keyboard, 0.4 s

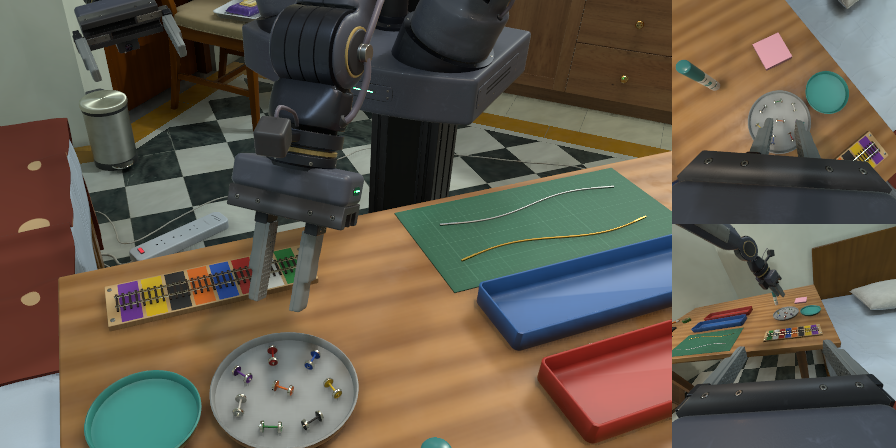R -274 333 852, 45 28 -85, -89 13 -43, 110. L -51 398 442, -17 88 -44, -93 0 36, 31. Camera 523, 0 59 81, 100 0 0

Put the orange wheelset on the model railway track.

L> a1 f26 s5
